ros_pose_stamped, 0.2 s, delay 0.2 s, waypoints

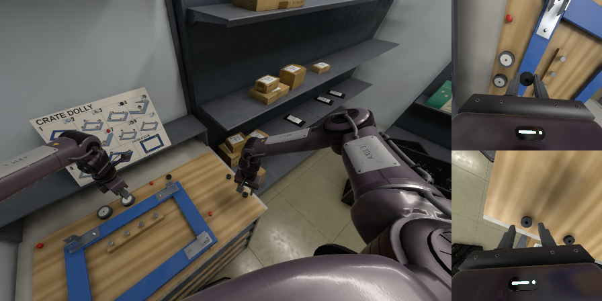R 477 -256 66, -1 0 -100, 68 73 0, 48. L 583 249 173, 0 0 -100, -83 -56 0, 28. Base. Camera 133 -27 790, 63 -23 -74, -34 -94 0
right_pose: {position: {x: 0.4769, y: -0.2557, z: 0.0664}, orientation: {x: -0.365, y: -0.931, z: 0.002, w: 0.002}}
right_gripper: {position: 0.0478}
left_pose: {position: {x: 0.5835, y: 0.2495, z: 0.1728}, orientation: {x: 0.884, y: -0.467, z: 0.001, w: 0.001}}
left_gripper: {position: 0.0278}
base: {forward: 0.0000, left: 0.0000, turn_left: 0.000}

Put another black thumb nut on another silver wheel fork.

right_pose: {position: {x: 0.4769, y: -0.2566, z: 0.0585}, orientation: {x: -0.349, y: -0.937, z: -0.003, w: -0.002}}
left_pose: {position: {x: 0.5836, y: 0.2486, z: 0.1729}, orientation: {x: 0.885, y: -0.466, z: 0.002, w: 0.001}}
left_gripper: {position: 0.0000}
base: {forward: 0.0000, left: 0.0000, turn_left: 0.001}
